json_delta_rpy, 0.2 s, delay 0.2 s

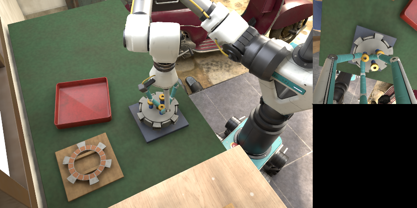R 460 -250 99, 0 0 -100, -49 -87 0, 17, tips 0 -14 198, 7 13 198, -15 1 198. Camera 814 87 787, -41 -42 -81, -73 68 2

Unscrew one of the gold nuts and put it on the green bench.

{"arm": {"position": {"x": -0.1, "y": 0.5, "z": 0.1}, "grip": 0.24, "middle": {"middle_x": -1.3, "middle_y": 0.7, "middle_z": 0.9}}}
